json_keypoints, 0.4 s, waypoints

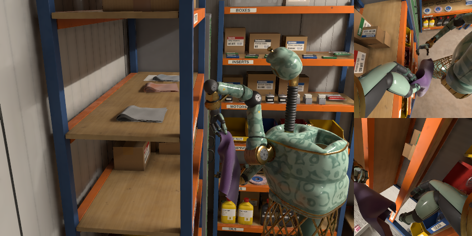R 267 156 1085, -66 64 39, 74 66 15, 52, tips 13 7 105, 18 71 105, 4 72 105. L 168 281 1362, -65 -13 -75, -76 8 65, 0, tips 15 -35 102, 18 -48 104, 4 -48 104. Camera -743 1250 1856, 74 -59 -31, -62 -78 -1
{"right": {"points": [345.6, 78.3, 1037.9, 240.3, 131.8, 1079.6, 293.1, 179.2, 1090.3], "thumb": [12.7, 7.2, 104.7], "index": [17.6, 71.5, 105.5], "middle": [3.6, 71.5, 105.3]}, "left": {"points": [246.9, 296.9, 1451.0, 160.8, 282.0, 1368.1, 176.1, 280.3, 1355.0], "thumb": [14.6, -35.2, 102.3], "index": [18.2, -48.1, 104.4], "middle": [3.6, -47.9, 103.9]}}

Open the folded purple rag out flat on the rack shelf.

{"right": {"points": [307.5, 127.6, 1019.3, 219.0, 174.5, 1093.5, 262.2, 224.6, 1083.1], "thumb": [12.7, 11.7, 104.7], "index": [17.6, 67.9, 105.5], "middle": [3.6, 69.1, 105.3]}, "left": {"points": [247.3, 296.9, 1450.8, 161.0, 282.2, 1368.1, 176.1, 280.6, 1355.0], "thumb": [14.4, -47.4, 97.1], "index": [17.3, -38.2, 100.4], "middle": [3.7, -45.2, 103.0]}}
